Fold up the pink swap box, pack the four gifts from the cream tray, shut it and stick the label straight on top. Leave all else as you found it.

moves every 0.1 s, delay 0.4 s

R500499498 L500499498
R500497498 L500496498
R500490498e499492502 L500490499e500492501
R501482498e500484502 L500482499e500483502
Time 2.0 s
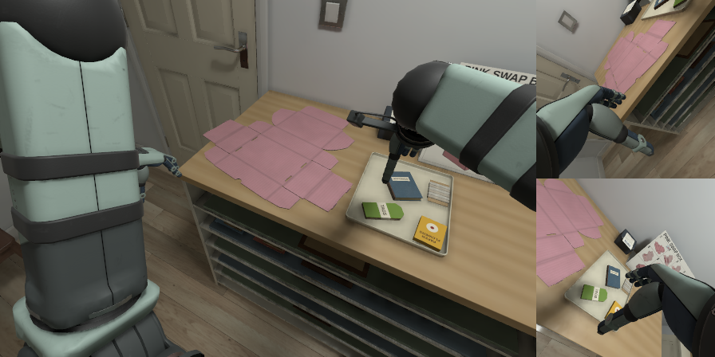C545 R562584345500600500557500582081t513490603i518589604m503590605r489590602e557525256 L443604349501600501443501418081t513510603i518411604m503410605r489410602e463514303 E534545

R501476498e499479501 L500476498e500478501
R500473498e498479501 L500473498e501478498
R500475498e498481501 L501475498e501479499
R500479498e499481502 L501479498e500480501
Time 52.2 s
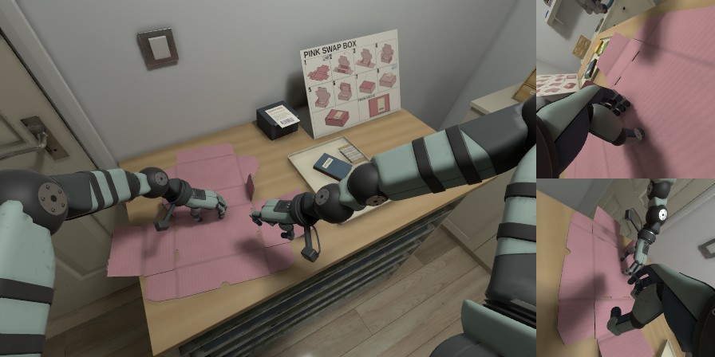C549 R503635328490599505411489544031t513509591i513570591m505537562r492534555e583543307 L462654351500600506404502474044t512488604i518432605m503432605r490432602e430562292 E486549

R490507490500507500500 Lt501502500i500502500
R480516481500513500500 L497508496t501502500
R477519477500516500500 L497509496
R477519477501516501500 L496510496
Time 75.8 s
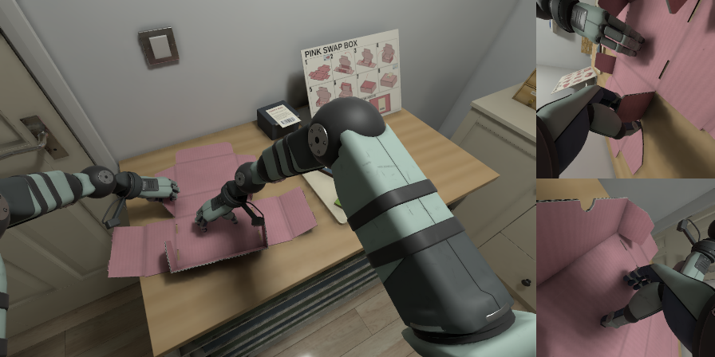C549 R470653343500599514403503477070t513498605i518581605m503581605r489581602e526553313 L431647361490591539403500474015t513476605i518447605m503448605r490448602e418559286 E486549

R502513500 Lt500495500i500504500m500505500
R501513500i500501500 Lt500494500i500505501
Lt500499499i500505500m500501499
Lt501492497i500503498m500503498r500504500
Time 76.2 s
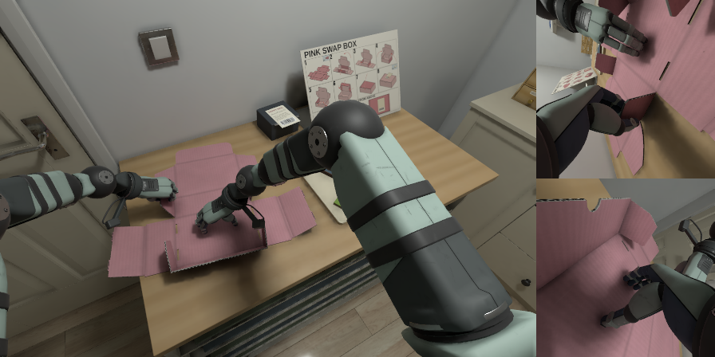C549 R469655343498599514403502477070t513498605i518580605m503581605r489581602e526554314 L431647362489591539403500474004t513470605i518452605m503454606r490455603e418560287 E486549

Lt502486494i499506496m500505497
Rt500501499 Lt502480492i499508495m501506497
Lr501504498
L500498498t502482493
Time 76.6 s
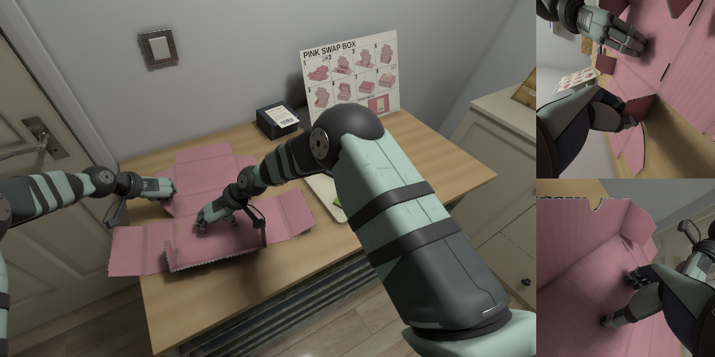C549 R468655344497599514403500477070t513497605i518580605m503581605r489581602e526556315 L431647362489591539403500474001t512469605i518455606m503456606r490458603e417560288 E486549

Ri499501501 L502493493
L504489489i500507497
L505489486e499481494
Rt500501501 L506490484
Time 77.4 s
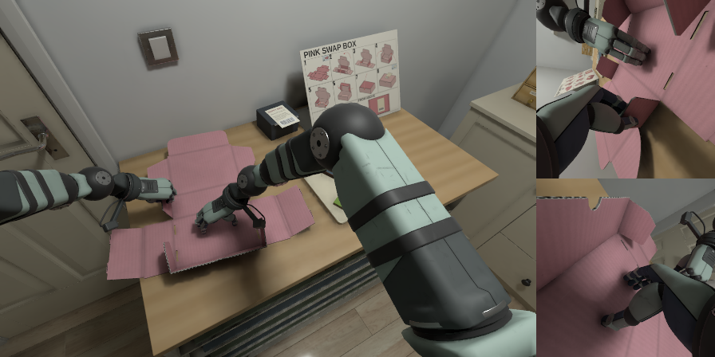C549 R468655343496599513403499477071t512498604i518582606m503581605r489581602e526556315 L433644358489591540403500474000t512468605i518457604m504457605r490459603e417554285 E486549

Ri499495500 L506500481i500504498
Rt501501500 L506502481t504480492
Ri499494501 L506505480t505480492
Ri499493501 L505508482
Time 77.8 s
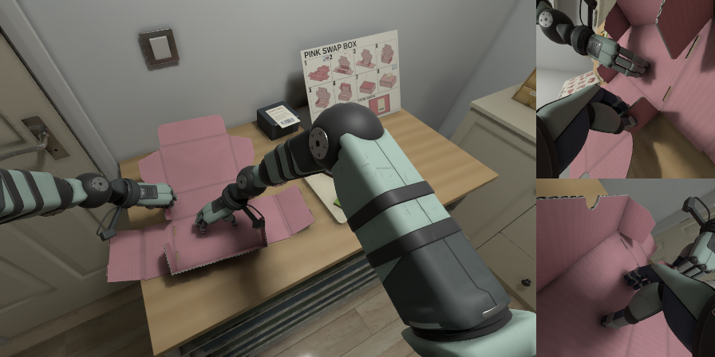C549 R468655343497599513403500477072t512498605i518584605m503581605r489581602e526555315 L435641351489591540403500474000t511468605i517457604m504458605r490459603e418547283 E486549

Ri499493502 L504510484498500499500
Ri499492502 L503512486496500499500
Ri499491502m500501501 L502514488495499499500
L501515491494499498500t507481492r501505497
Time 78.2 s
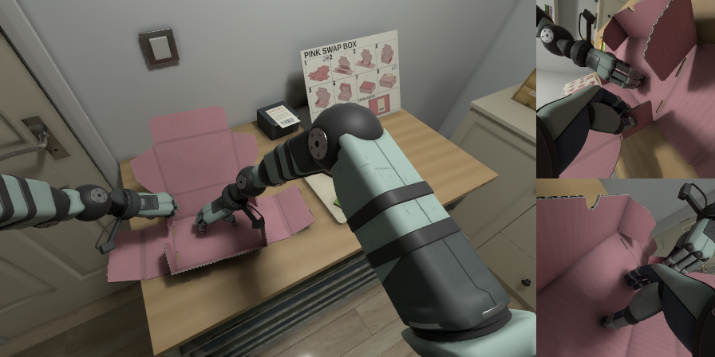C549 R468655344497599514403500477072t512498604i518584604m503580605r489581602e526555315 L438642344489591540403500474000t510468605i517457604m504457605r490458603e419543282 E486549

Rt502502501i499490502 L500517493493499498500
Ri499489502 L499517496492499498500
Rt503502501 L498518498492500499500
Ri499489501 L498522498491500498500t503483493i500507497m500506497r500502499
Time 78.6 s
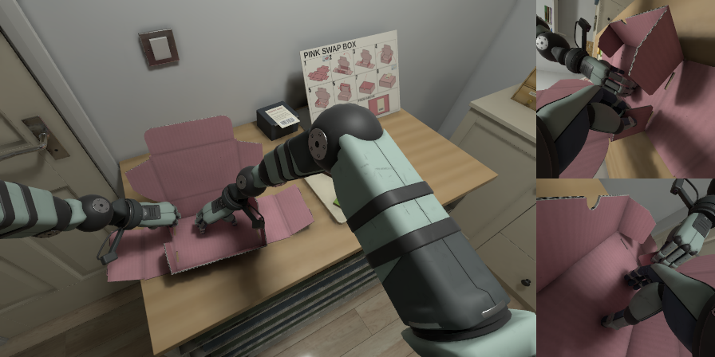C549 R468655344497599514403500477072t512498604i517584605m503581605r489581602e526556315 L439646340490592537403500475000t510467604i517456604m504457605r490458603e419544282 E486549

Rt502504500i500493501m501499500 L499523498490499498500
Rt502511501i500492501m501497500 L499520498492499499500
Rt502518501i500488502m501495500
Rt501516501i500489502m500496500
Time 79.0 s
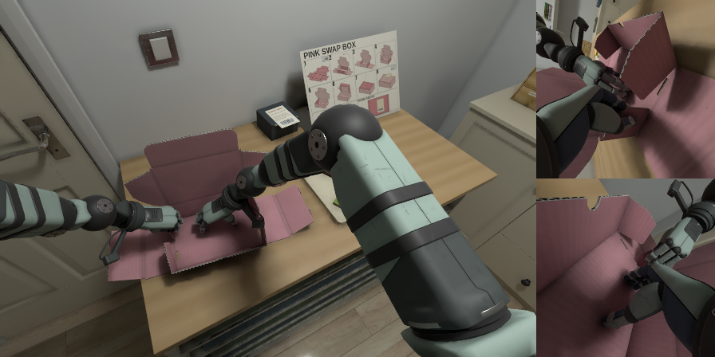C549 R468655344497599514403500477071t511498605i517583605m503580605r489581602e526556316 L439649339493595530403500475000t511467604i517456604m504457605r490458602e418547284 E486549

Rt501512501i500490502m500497500
Rt502508500i500492501
Rt502503500i500493501m500501500e502508503
Rt502502500i500494501e511509506
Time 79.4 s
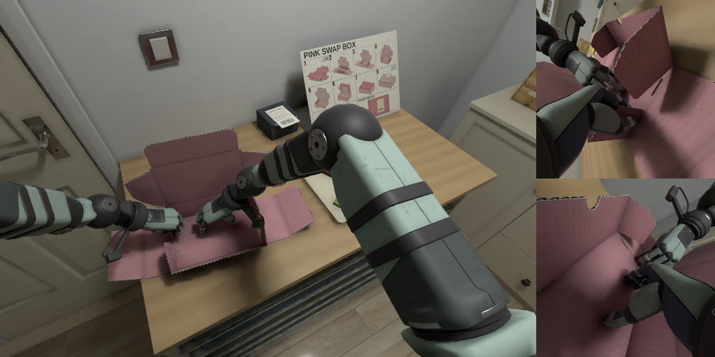C549 R468655344497599514403500477070t512499605i517584605m503580605r489581602e526556316 L440653339494597522403500475000t510467604i518456604m504457605r490458602e418551286 E486549

Rt502501500m500502500e516512509 Lt504484494i499506498m500505498
Rt501500500i500495501e518513509
Re519514508
Rt501499500e518517508 Li500505498r500502499
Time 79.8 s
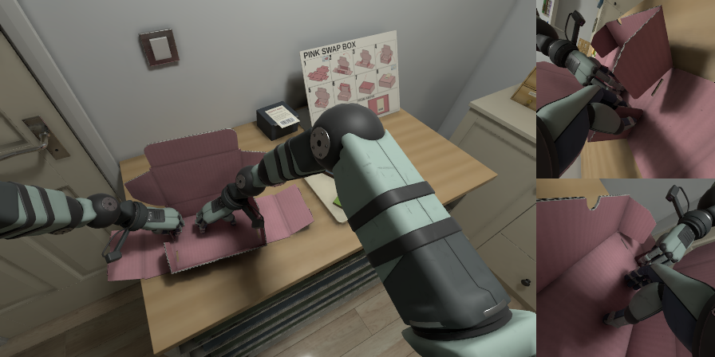C549 R468655345498599514403501477067t511501605i517584605m503578605r489581602e526556316 L440653339494597522403500475000t510467604i518456604m504457605r490458602e418551286 E486549

Ri500496501e516519507
R504508501t502502500i500494501m500498500r500492500e515515505
R508489501499500501500t502507501i500491501m500496500e521501503 L498510498
R511467500498500506500t502512500i500488501m500494500
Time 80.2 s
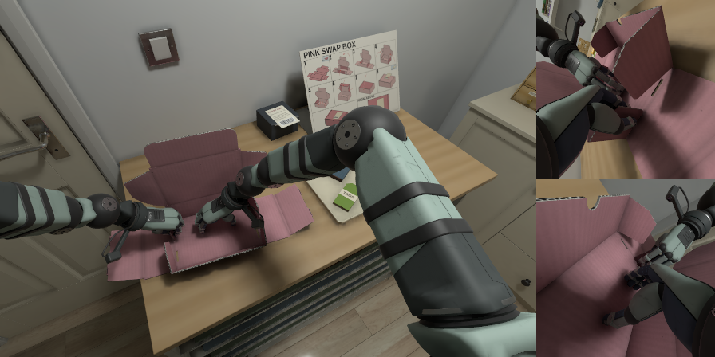C549 R468655344497599514403501477068t511501604i517584605m503579605r489581602e535559320 L440653339494597522403500474000t510467604i517456604m503457605r490458602e418551286 E486549

R509456495496502510500t501514500i500490500m500494500r500497500
R509461489494506511500t500512499i500492500m500494500r500496500
R508469486493509511500t500496500i500501500m500498501r500497500
R508473484492511512500t499496500i500499500m500497500r500497500
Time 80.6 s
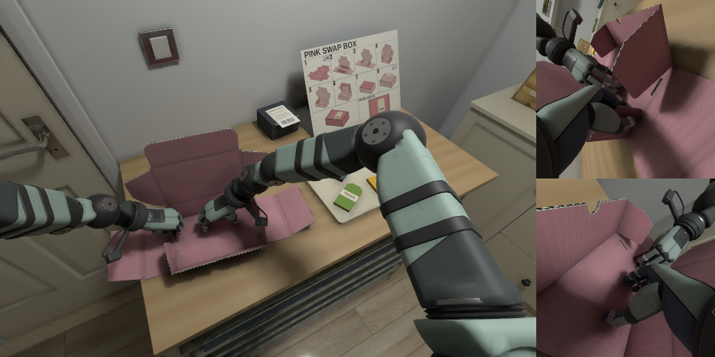C549 R470651344495599513403498477060t513504605i517577606m503577605r489574602e545562321 L440653338495598522403500475000t511467604i518456604m503457605r489458602e419551285 E486549

R508479482492512512500i500498500m500497500r500498500
R506483479493512512500t500499500
R504492473497513512500
R502501468500515511500e524519497
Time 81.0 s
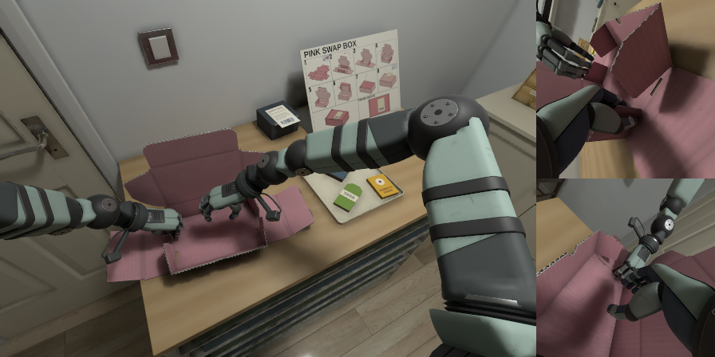C549 R473635338479598505403480488045t513513605i517571606m503571605r489570602e560555319 L440653338494597522403500475000t511467604i518456604m503457605r489458602e418551285 E486549

R501504466501516511500
R500503477501511507500
R500501492
R499501499
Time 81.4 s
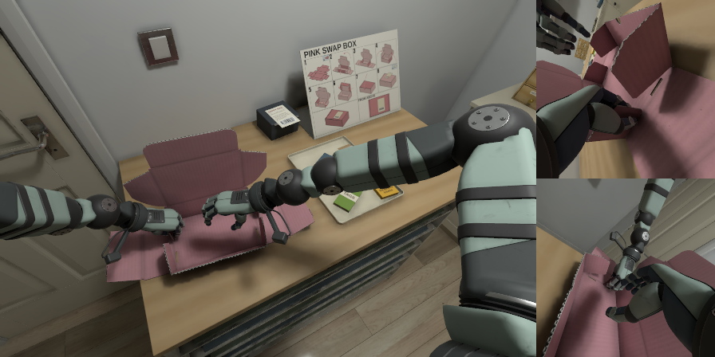C549 R475630328462593504408462509045t513511605i517568606m503568605r489569602e574557316 L440653338494597522403500475000t511467604i518456604m503457605r489458602e418551285 E486549

R499501500500500500500
hold
hold
L500500500500500500500
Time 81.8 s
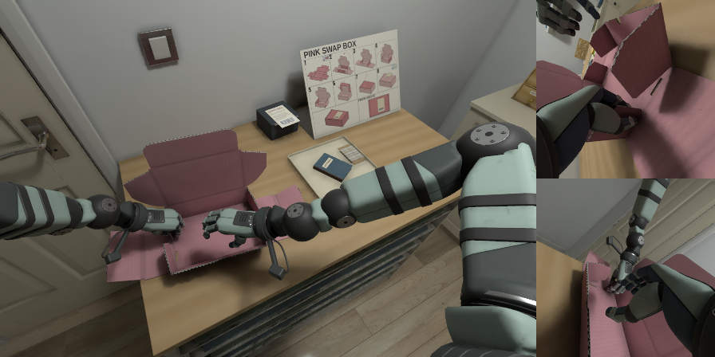C549 R475630320456589510413454520045t513511605i517568606m503568605r489569602e579564316 L440653338494597522403500475000t511467604i518456604m503457605r489458602e418551285 E486549

hold
Lt503485495
hold
hold
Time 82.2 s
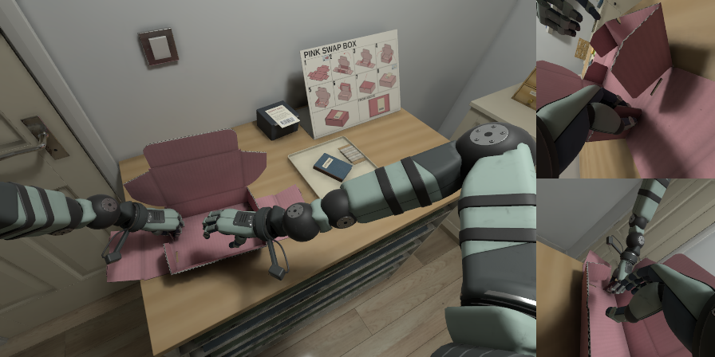C549 R475631320456589510413454520045t513511605i517568606m503568605r489569602e579564316 L440653338494597522403500475000t511467604i518456604m503457605r489457602e418551285 E486549

R501500493501502502500 L498505497499499500500
R501502486501505504500 L498509495
R500513482501510505500 L498509495
R499524483502513505500
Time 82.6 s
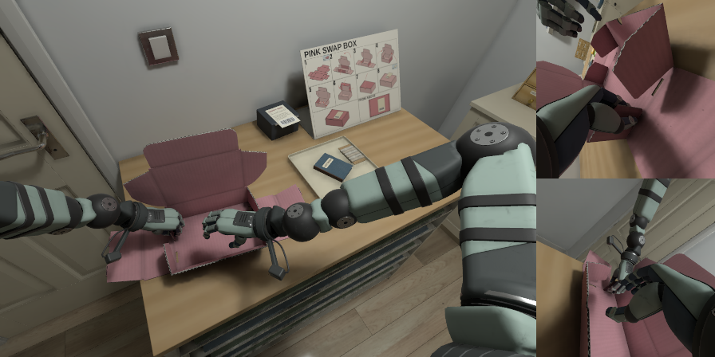C549 R475630320456589510413454520045t513511605i517568606m503568605r489569602e579564316 L440653338495597522403500475000t512467604i518455604m503457605r489457602e418551284 E486549

R496527497501509503500
R493521512
R491507519
R492496520
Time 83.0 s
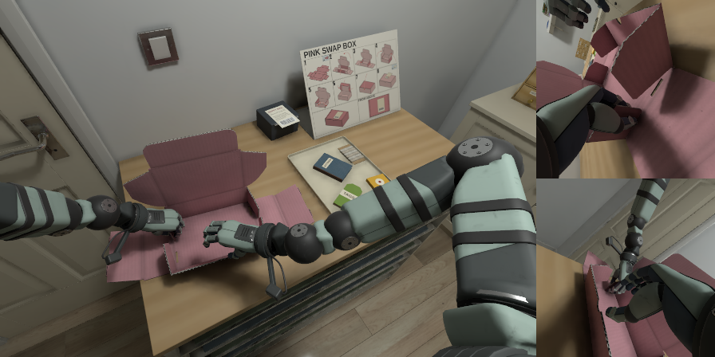C549 R475634315452586517419449528045t513511605i517568606m503568605r489569602e579570316 L440653338495597522403501474000t511467604i518456604m503457605r489457602e418551285 E486549

R493493519
R494496515 L498508495499499501500
R496499509 L498508493505498503500
Rt498502499 L499509491511498506500
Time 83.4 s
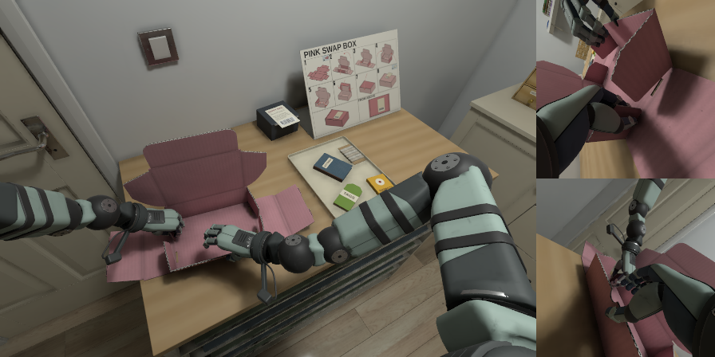C549 R472640320451585520421447532045t513510605i517568606m503568605r489569602e576580318 L440653338495597522403501474000t511467604i518456604m503457605r489457602e418551284 E486549

L500509489514497507500
L500508489515497507500
Rt498503500 L500508491515499508500
Rt498504500 L500510492514500510500
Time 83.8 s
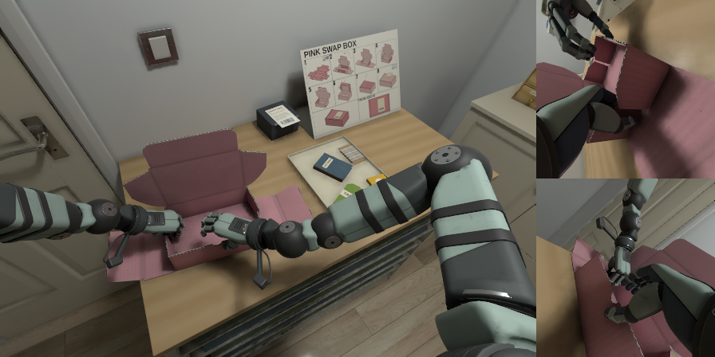C549 R471639325451585520421447532047t514509605i517568606m503568605r489569602e574576318 L440653337492596528404500473000t511467604i518456604m503457605r489457602e418550284 E486549

L500511493513500511500
R501499498t499505500 L499512494512501510500
R508499490500498500500 L498512495507501507500
R518498482500497500500e522505493
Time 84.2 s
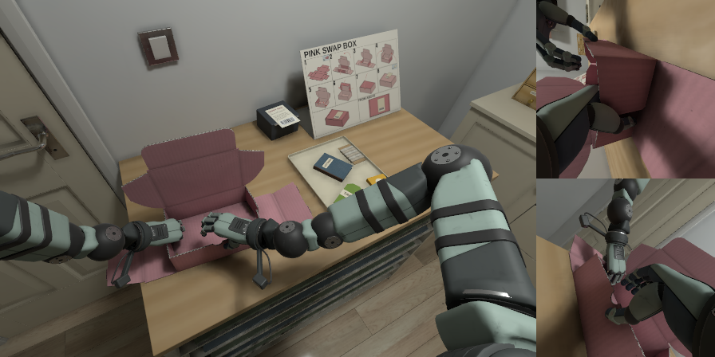C549 R471639325451585520421447532047t513509604i517568606m503568605r489569602e574576318 L440654336481585550405496469000t510467604i518456604m503456605r489457602e420548284 E486549

R530497485500495501500t500499500
R540496494501494502500t501498500
R546495502501493502500
R549495506501492502500
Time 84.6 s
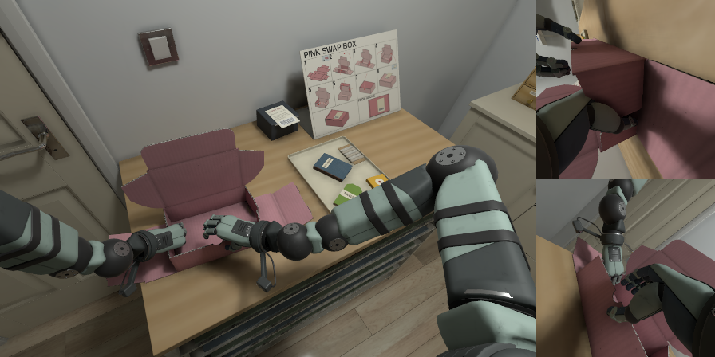C549 R473639322451585519421447530043t512513604i517568606m503568605r489569602e576576318 L440654336472575561406491469000t511468605i518457604m503457605r489459602e421549286 E486549

R548495512501490504500t500499500
R547496518500487506500
R546496521500486507500
R546497524500486508500
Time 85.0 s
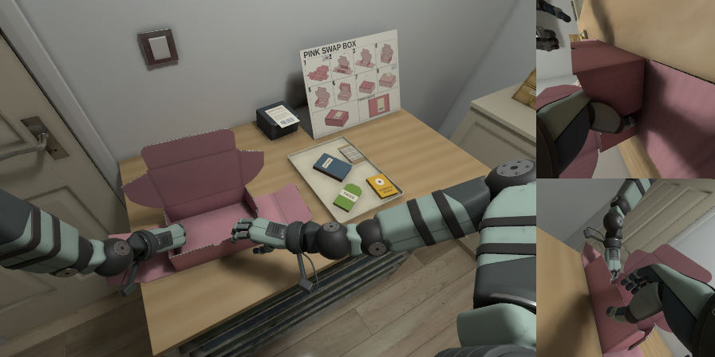C549 R491637321447583515420445522044t512511604i517568606m503568605r489569602e593575309 L440654336472575560406490469000t511468605i518457604m503457605r489459602e421549286 E486549

R539499529500487507500
R533501534500487506500
R525503539500487505500
R520506540500488504500
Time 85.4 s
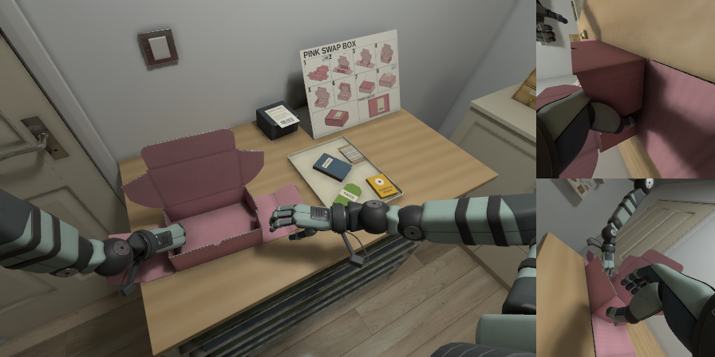C549 R512634328437577505423436507044t512511604i517568606m503568605r489569602e608573296 L440654336472575560406490469000t511468605i518457604m503457605r489459602e421549286 E486549

R514509538500490504500
R510512535500491503500e468552514
R505516530499496503500e469546509
R498520525499504502500
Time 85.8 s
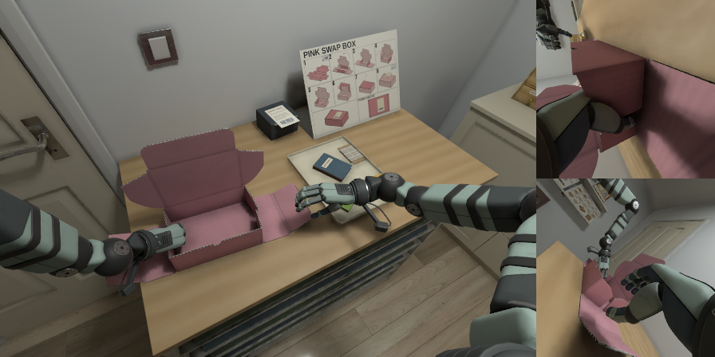C549 R526635344430571492429430492044t512511604i517568606m503568605r489569602e604577300 L440654336472575560406490469000t511468605i518457604m503457605r489459602e421549286 E486549

R494517517500507501500
R495508507
hold
hold
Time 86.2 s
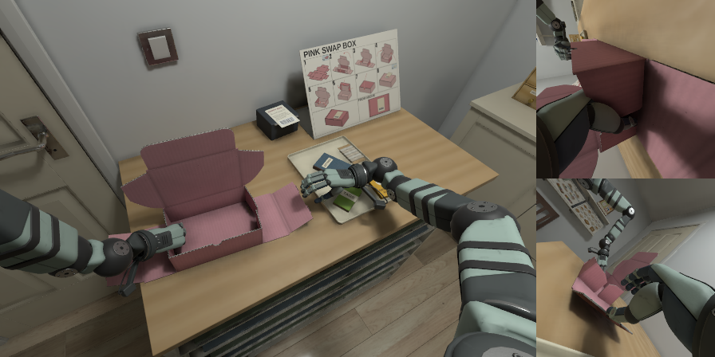C549 R530641358427567485434426487044t512511604i517568606m503568605r489569602e591597306 L440654336472575560405490469000t511468605i518457604m503458605r489459602e421549285 E486549

hold
R498499500
R493502501500501500500
R485507504500502500500
R480511503
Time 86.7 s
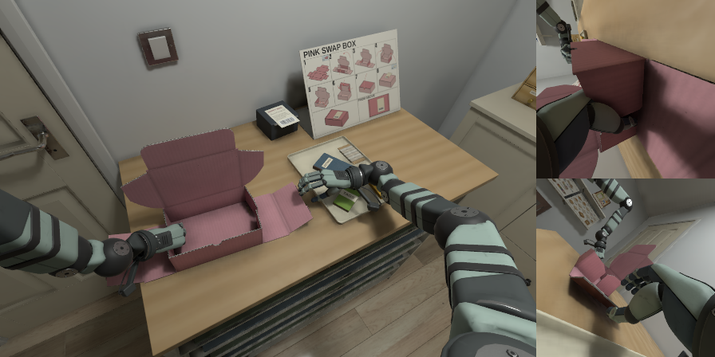C549 R529644361426567489434426490044t512511604i517568606m503568605r489569602e587602307 L440654336472575560406490469000t511468605i518457604m503458605r489459602e421549285 E486549

R480511498500499500500
R479508493500496500500
R473503489500493499500
R472496489500492499500
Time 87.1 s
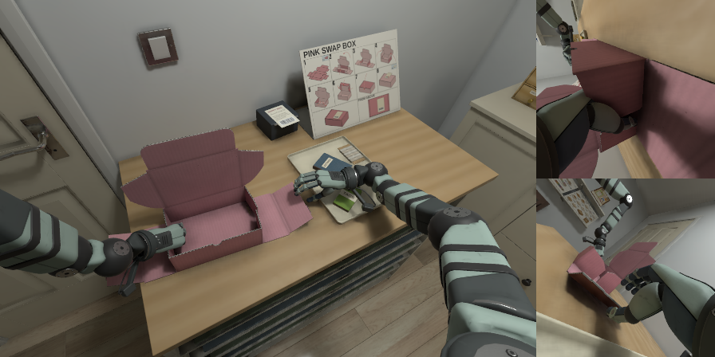C549 R525647363426567490434425491044t512511604i517568606m503568605r489569602e584603308 L440654336472575560406490469000t511468605i518457604m503458605r489459602e421549285 E486549

R477489491500492500500
R482483493500494500500
R484478494500497499500
R484476494501499497500
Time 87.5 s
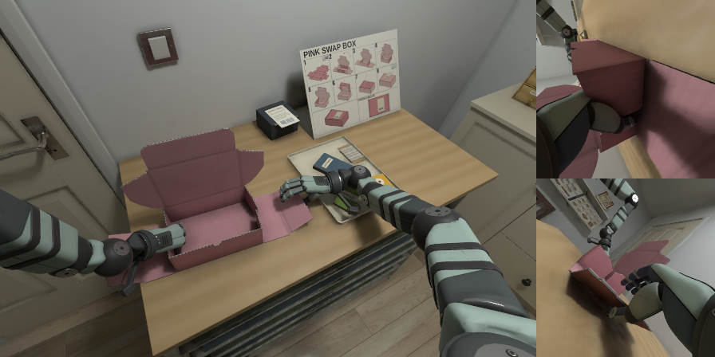C549 R515649359427567484434426486045t512511604i517568606m503568605r489569602e578605310 L440654336472575560406490469000t511468605i518457604m503458605r489459602e421549285 E486549

R481478493502500494500t501505501
R477481492503500490500
R474485491504500486500t501508501
R471488490505500483500t501511500
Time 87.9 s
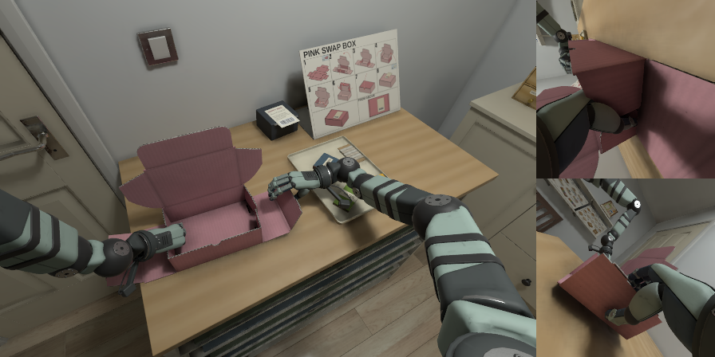C549 R508642357430568480435427481049t512507604i517568606m503568605r489569602e577600312 L440654336472575560406490469000t510468605i518457604m503458605r489459601e421549285 E486549

R469490489505500483500t501513500
R470493489504500485500t501511499
R472496489504500486500t501508499
R479498492503500489500t500499500
